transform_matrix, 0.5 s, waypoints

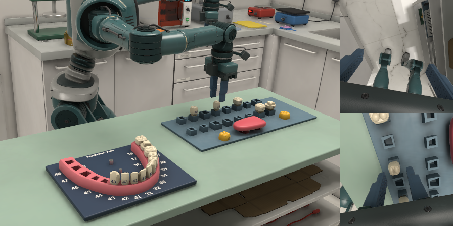R 424 -334 77, 0 -1 -100, 50 -87 1, 35. L 454 112 159, 0 0 -100, 0 -100 0, 110. Base. Camera 156 -1611 560, 8 92 -39, 100 -7 5
right matrix: 0.867 0.498 0.000 0.424 0.498 -0.867 -0.009 -0.334 -0.004 0.007 -1.000 0.077; gripper: 0.035
left matrix: 1.000 0.001 0.001 0.454 0.001 -1.000 0.000 0.112 0.001 0.000 -1.000 0.159; gripper: 0.110
base: 0.000 0.000 0.000

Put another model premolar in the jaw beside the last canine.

right matrix: 0.861 0.509 0.002 0.423 0.509 -0.861 0.002 -0.330 0.003 -0.001 -1.000 0.046
left matrix: 1.000 0.000 0.001 0.454 0.000 -1.000 0.000 0.112 0.001 0.000 -1.000 0.159
